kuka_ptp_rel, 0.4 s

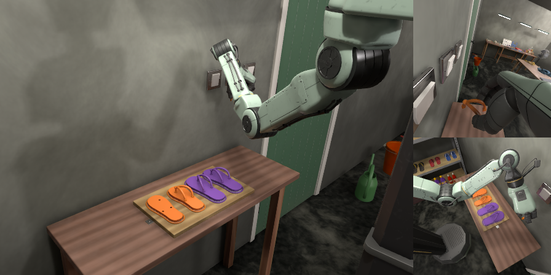R joints 29 44 82 -39 -103 77, 633 -450 1152, 26 -16 -95, -46 -89 2, 36, tips 20 28 149, 32 81 150, 7 84 149, -13 51 67. Torso joints 748. Camera -122 769 1616, 54 -73 -43, -79 -62 5

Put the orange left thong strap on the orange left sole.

PTP_REL {A1 -3.75, A2 -4.87, A3 5.41, A4 -1.45, A5 -2.05, A6 1.79}
GRIP(20.8)
